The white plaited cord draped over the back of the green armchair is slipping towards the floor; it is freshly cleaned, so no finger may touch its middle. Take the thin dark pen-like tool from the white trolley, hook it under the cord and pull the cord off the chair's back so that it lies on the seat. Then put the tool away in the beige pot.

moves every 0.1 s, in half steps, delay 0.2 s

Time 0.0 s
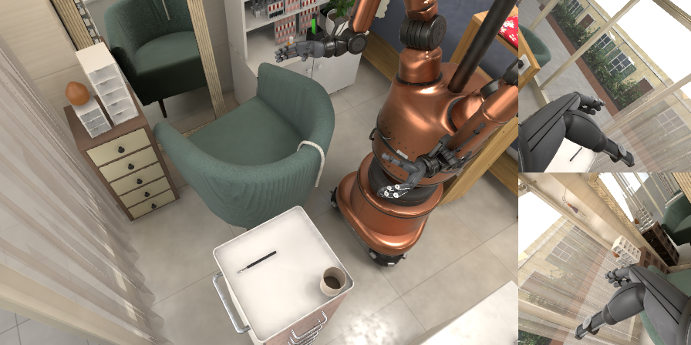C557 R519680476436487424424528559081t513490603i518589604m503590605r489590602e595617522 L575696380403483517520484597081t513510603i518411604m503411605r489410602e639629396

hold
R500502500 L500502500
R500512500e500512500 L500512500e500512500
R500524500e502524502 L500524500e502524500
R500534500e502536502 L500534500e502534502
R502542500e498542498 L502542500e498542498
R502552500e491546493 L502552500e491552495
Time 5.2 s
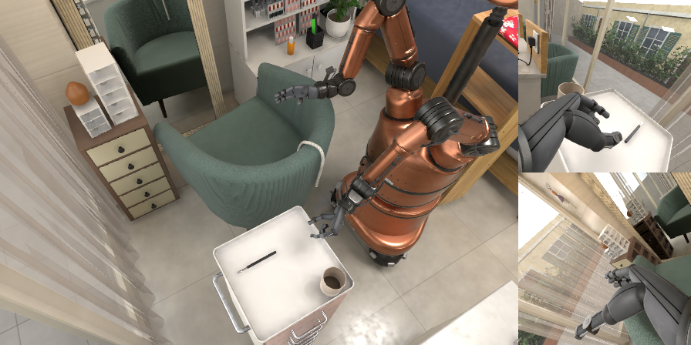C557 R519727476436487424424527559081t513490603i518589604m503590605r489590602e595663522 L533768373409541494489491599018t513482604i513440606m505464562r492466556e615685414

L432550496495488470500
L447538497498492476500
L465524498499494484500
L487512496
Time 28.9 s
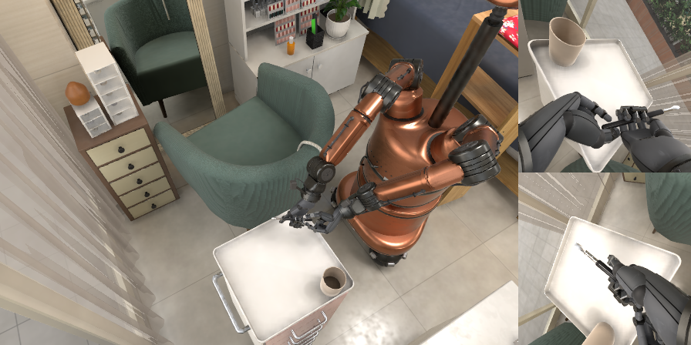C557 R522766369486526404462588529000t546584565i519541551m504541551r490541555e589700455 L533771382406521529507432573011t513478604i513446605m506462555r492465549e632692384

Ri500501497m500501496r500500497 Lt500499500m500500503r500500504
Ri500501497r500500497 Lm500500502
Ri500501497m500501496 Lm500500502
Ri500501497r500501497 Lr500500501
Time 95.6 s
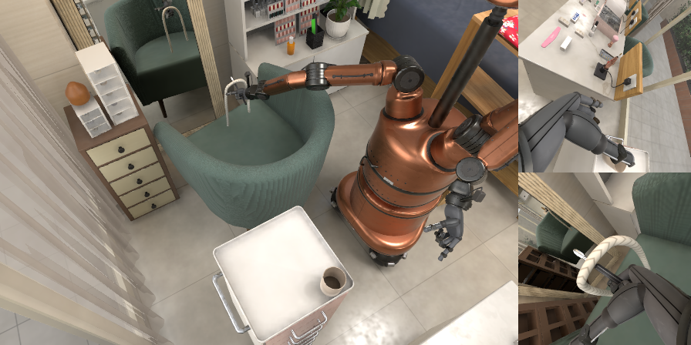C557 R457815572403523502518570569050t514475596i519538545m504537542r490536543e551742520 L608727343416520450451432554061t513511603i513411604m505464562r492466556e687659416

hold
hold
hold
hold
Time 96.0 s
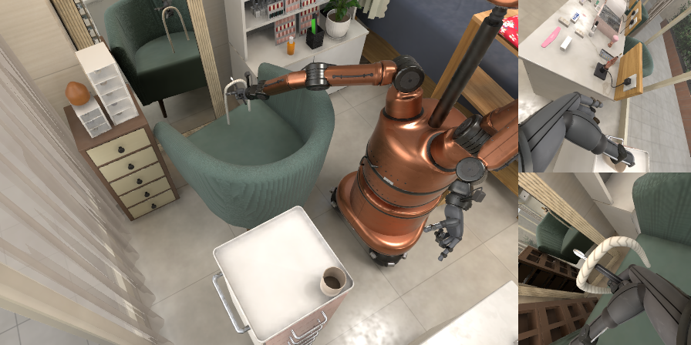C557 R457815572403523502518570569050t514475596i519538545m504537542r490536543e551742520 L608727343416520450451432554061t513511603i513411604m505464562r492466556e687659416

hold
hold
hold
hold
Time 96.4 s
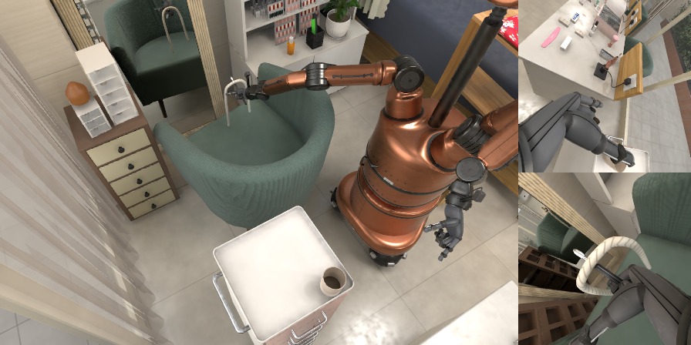C557 R457815572403523502518570569050t514475596i519538545m504537542r490536543e551742520 L608727343416520450451432554061t513511603i513411604m505464562r492466556e686659416

hold
hold
hold
hold
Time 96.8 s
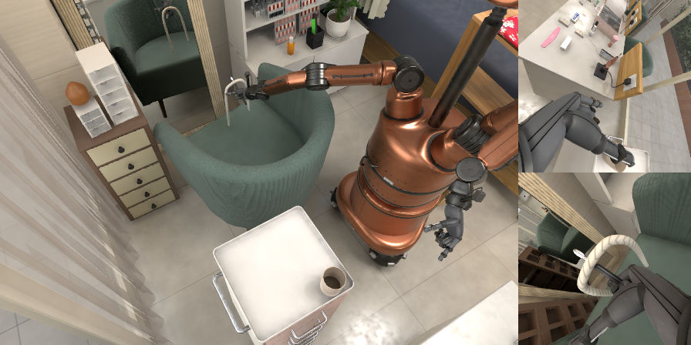C557 R457815572403523502518570569050t514475596i519538545m504537542r490536543e551742520 L608727343416520450451432554061t513511603i513411604m505464562r492466556e686659416

hold
hold
hold
hold
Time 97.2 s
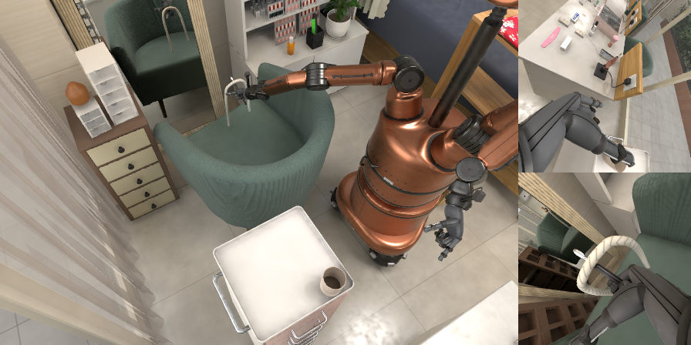C557 R457815572403523502518570569050t514475596i519538545m504537542r490536543e551742520 L608727343416520450451432554061t513511603i513411604m505464562r492466556e686659416

hold
hold
hold
hold
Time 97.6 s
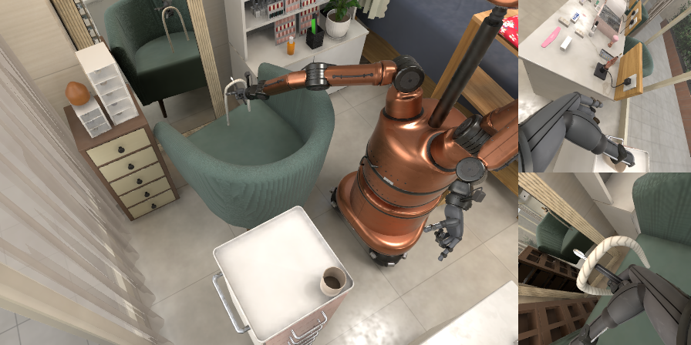C557 R457815572403523502518570569050t514475596i519538545m504537542r490536543e551742520 L608727343416520450451432554061t513511603i513411604m505464562r492466556e686659416

hold
hold
hold
hold
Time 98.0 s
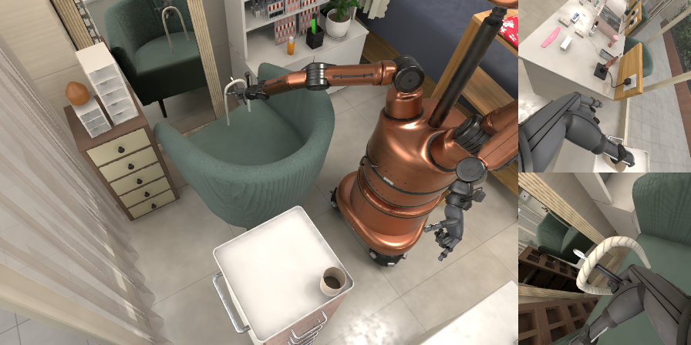C557 R457815572403523502518570569050t514475596i519538545m504537542r490536543e551742520 L608727343416520450451432554061t513511603i513411604m505464562r492466556e686659416

hold
hold
hold
hold
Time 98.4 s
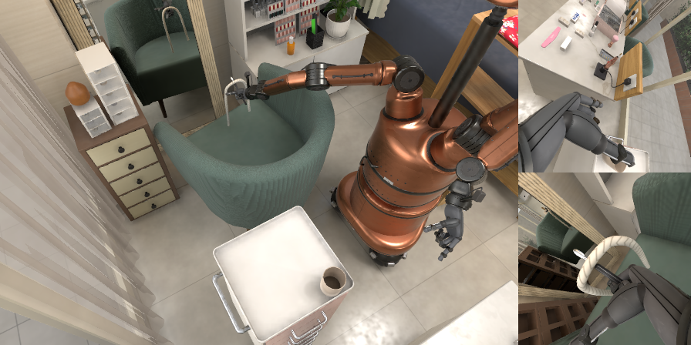C557 R457815572403523502518570569050t514475596i519538545m504537542r490536543e551742520 L608727343416520450451432554061t513511603i513411604m505464562r492466556e686659416

hold
hold
hold
R502502502
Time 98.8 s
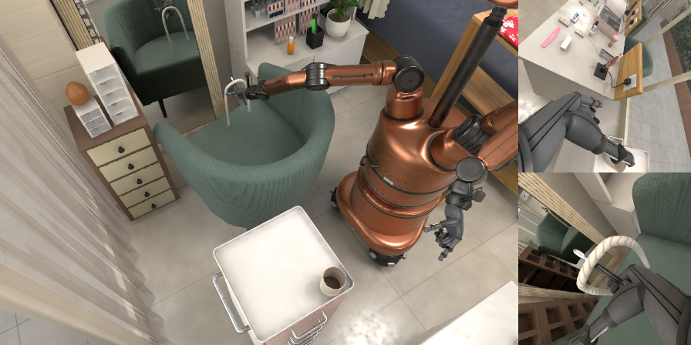C557 R457815572403523502518570569050t514475596i519538545m504537542r490536543e551742520 L608727343416520450451432554061t513511603i513411604m505464562r492466556e686659416

R505504503
R507506505
R509508507500502498500
R514510508
R516512507502502498500
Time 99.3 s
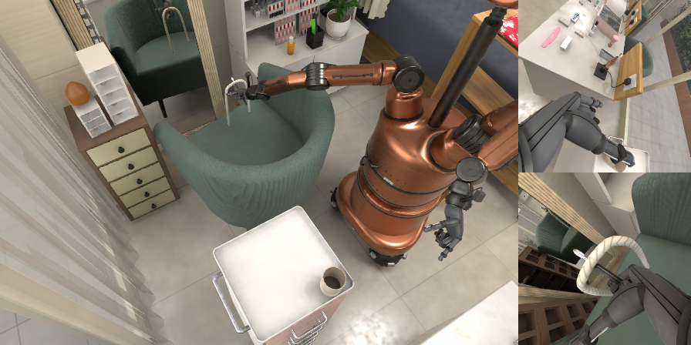C557 R458816572403523502518570569050t514475596i519538545m504537542r490536543e551743521 L608727343416520450451432554061t513511603i513411604m505464562r492466556e686659416

R516510509502502498500
R518510509502502498500
R520510513502502498500
R518508511502502498500
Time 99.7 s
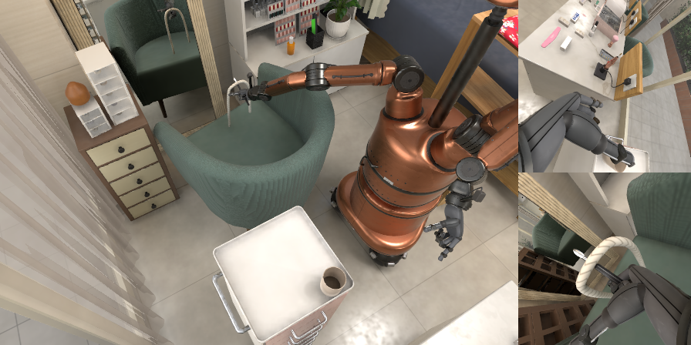C557 R461819574403525504521570569050t514475596i519538545m504537542r490536543e551743521 L608727343416520450451432554061t513511603i513411604m505464562r492466556e686659416

R519508513502502498500
R516506511502502498500
R516506509502502498500
R511504506
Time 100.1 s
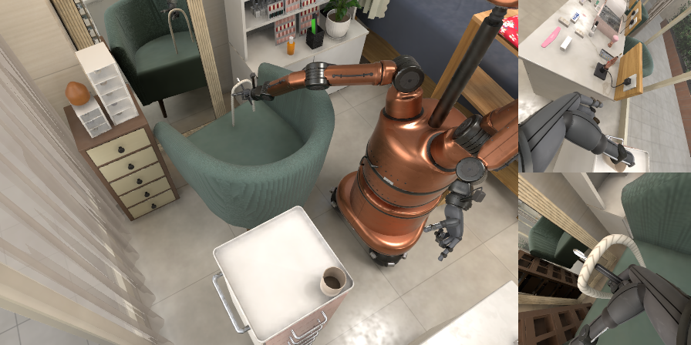C557 R465821576404526506523569569050t514475596i519538545m504537542r490536543e551743521 L608727343416520450451432554061t513511603i513411604m505464562r492466556e686659416

R509502507
R509502507
hold
hold
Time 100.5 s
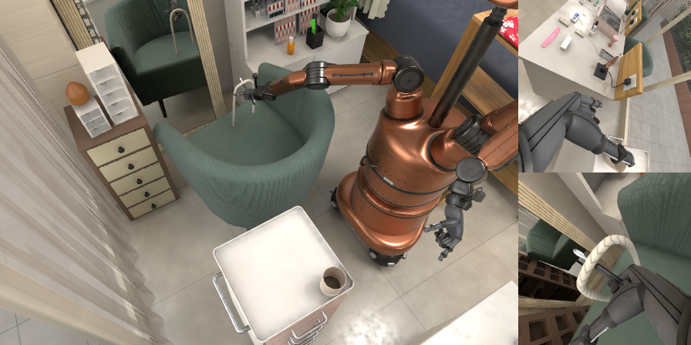C557 R467822578404527507524568569050t514475596i519538545m504537542r490536543e551742522 L608727343416520450451432554061t513511603i513411604m505464562r492466556e687659416

hold
R502500500502502498500
R506502501
R508502501
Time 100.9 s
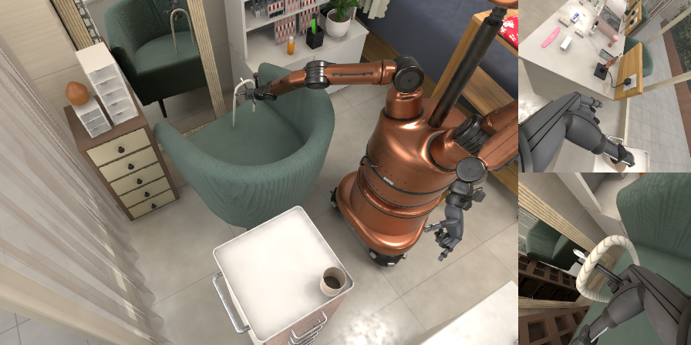C557 R468823579404528507525568569050t514475596i519538545m504537542r490536543e551742522 L609727343416520450451432554061t513511603i513411604m505464562r492466556e687659416

R513502504500502500500
R515502505
R517504503502502498500
R519506503502504498500
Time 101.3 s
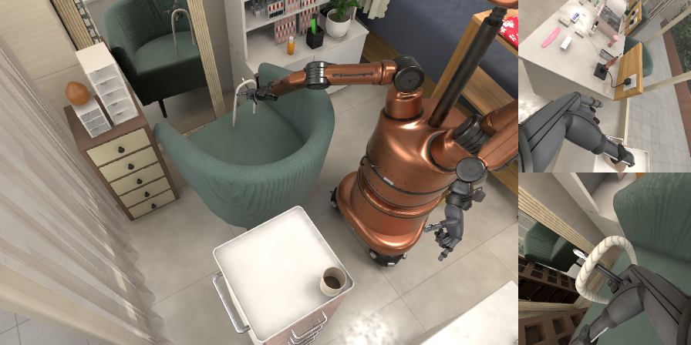C557 R471823579404528508526568569050t514475596i519538545m504537542r490536543e551741522 L608727343416520450451432554061t513511603i513411604m505464562r492466556e686659416

R520506501502504498500
R520504501502506500500
R520504497500506500500
R519504491500506498500
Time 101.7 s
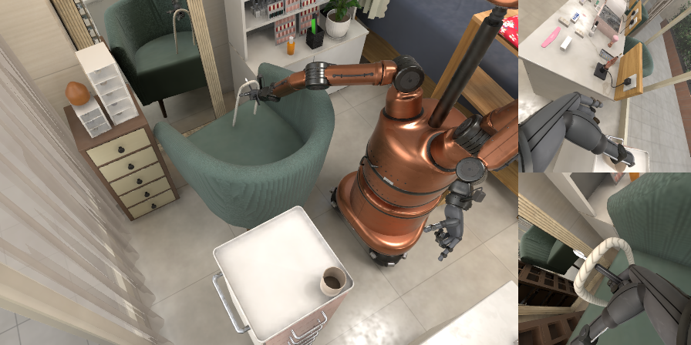C557 R475825580405529512529566569050t514475596i519538545m504537542r490536543e550741519 L609727343416520450451432554061t513511603i513411604m505464562r492466556e686659416

R518502489502506498500
R518504485502506498500
R517504483500508500500
R517502481500508500500
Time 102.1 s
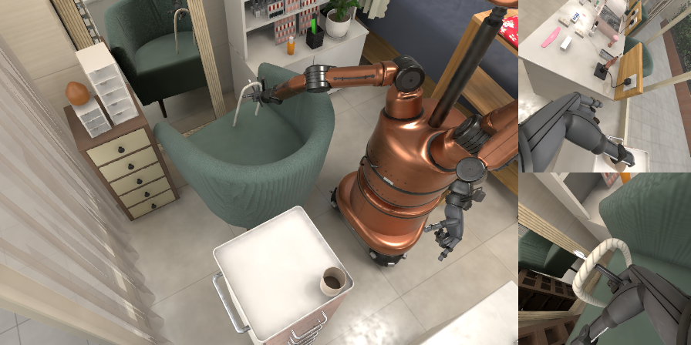C557 R479826577406530516532566568050t514475596i519538545m504537542r490536543e550741514 L608727343416520450451432554061t513511603i513411604m505464562r492466556e686659416

R517502479502506500500
R514502477502506500500
R512504478500506500500
R510502478500506500500
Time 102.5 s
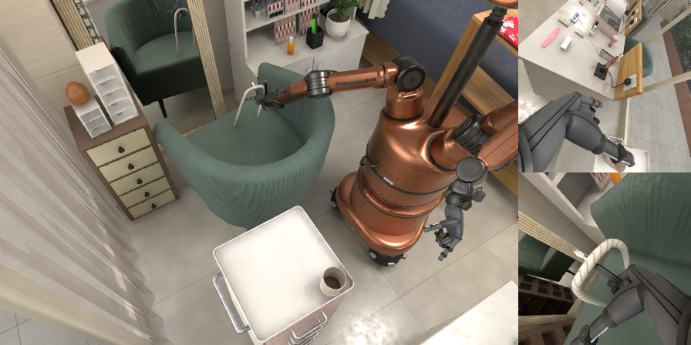C557 R482827573407530520536566567050t514475596i519538545m504537542r490536543e551742507 L609727343416520450451432554061t513511603i513411604m505464562r492466556e686659416

R513502480
R509500480500504500500
R508500486
R506500489500502500500
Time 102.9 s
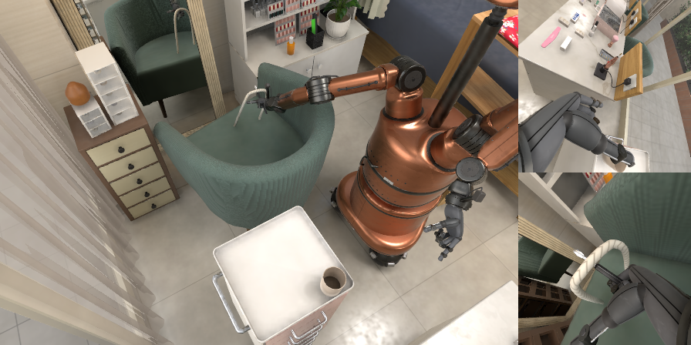C557 R484828569408530524538566565050t514475596i519538545m504537542r490536543e552743501 L609727343416520450451432554061t513511603i513411604m505464562r492466556e686659416

R507502491500502500500
hold
hold
hold
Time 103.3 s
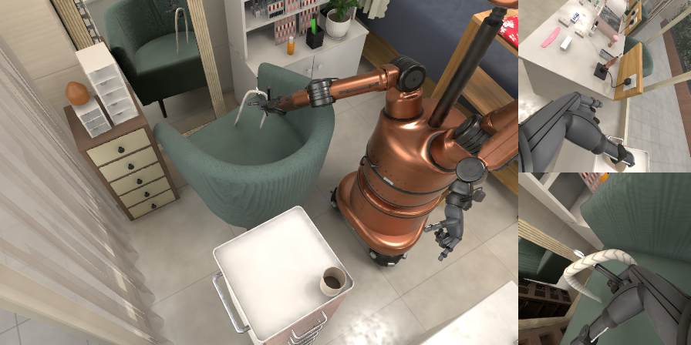C557 R485828567408530525539566564050t514475596i519538545m504537542r490536543e552743498 L609727343416520450451432554061t513511603i513411604m505464562r492466556e686659416

hold
hold
hold
hold
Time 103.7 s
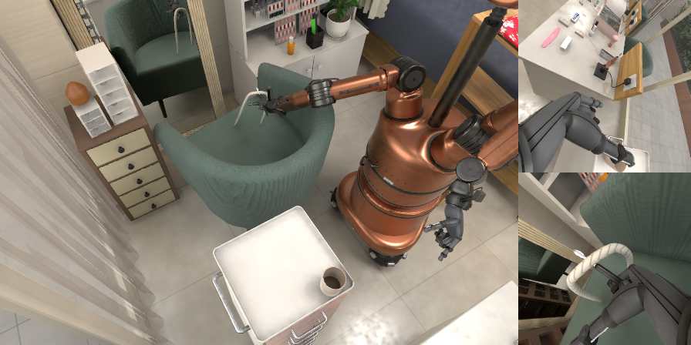C557 R485828567408530525539566564050t514475596i519538545m504537542r490536543e552743498 L608727343416520450451432554061t513511603i513411604m505464562r492466556e686659416

R501498494
R501500484
R501500473
R502502467
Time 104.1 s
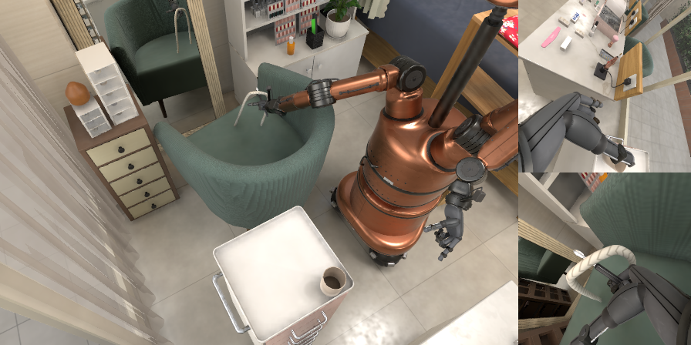C557 R485828565408530525539566564050t514475596i519538545m504537542r490536543e552743497 L609727343416520450451432554061t513511603i513411604m505464562r492466556e687659416

R503504461498500500500
R504504455496502501500
R504504453496502499500
R504506453496500499500
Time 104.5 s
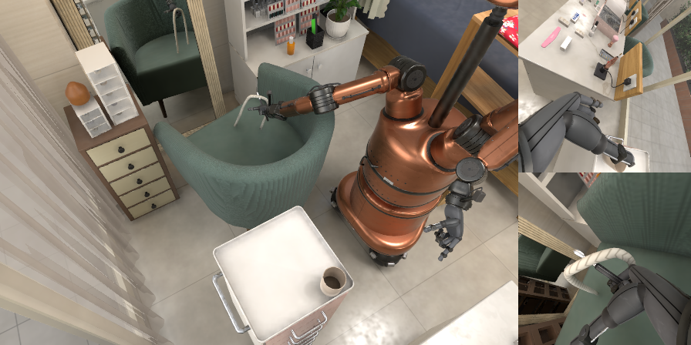C557 R486829557408530525539567563050t514475596i519538545m504537542r490536543e554744490 L608727343416520450451432554061t513511603i513411604m505464562r492466556e686659416

R504508455493500497500
R506508454489502496500
R506508454487502496500
R504508455487500496500
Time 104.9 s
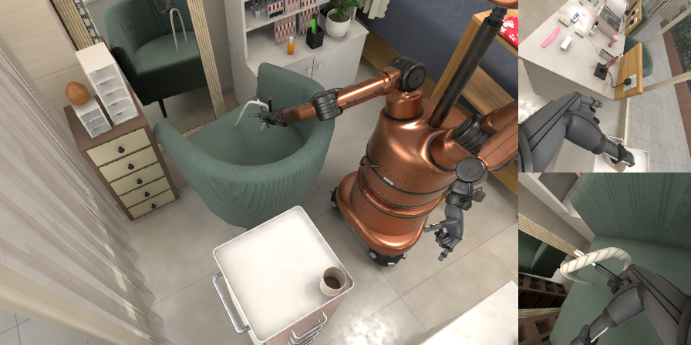C557 R487831547409533524541570559050t514475596i519538545m504537542r490536543e557744483 L608727343416520450451432554061t513511603i513411604m505464562r492466556e686659416

R505508457487500496500
R505510457487500494500
R504512455485500495500
R505512457485500495500
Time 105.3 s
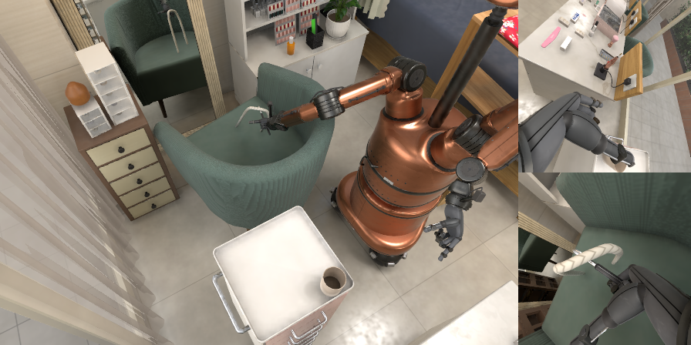C557 R488833538410538520543574552050t514475596i519538545m504537542r490536543e557740482 L609727343416520450451432554061t513511603i513411604m505464562r492466556e687659416

R507514458485500495500
R505514457485500495500
R505514459483500495500
R505516459483500495500
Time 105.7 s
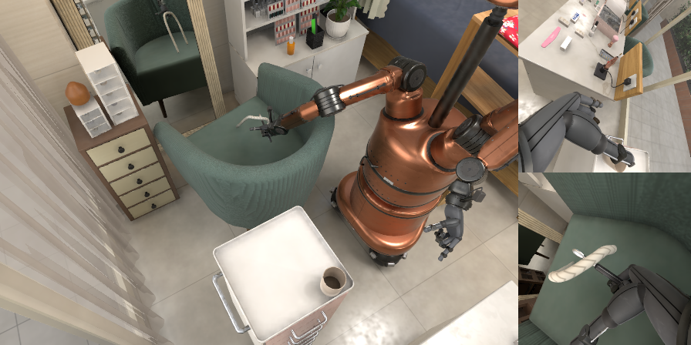C557 R489836529411543517546577544050t514475596i519538545m504537542r490536543e557737482 L609727343416520450451432554061t513511603i513411604m505464562r492466556e687659416

R505518461483500495500
R505520459483500493500
R505522461481500493500
R506524462481500493500
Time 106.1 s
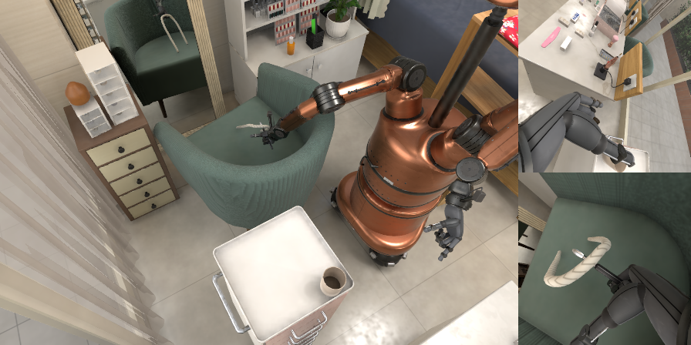C557 R490840520413548511549580534050t514475596i519538545m504537542r490536543e556735484 L609727343416520450451432554061t513511603i513411604m505464562r492466556e687659416

R506524464481498493500
R506524462479498494500
R506524464479500494500
R506528464481500493500
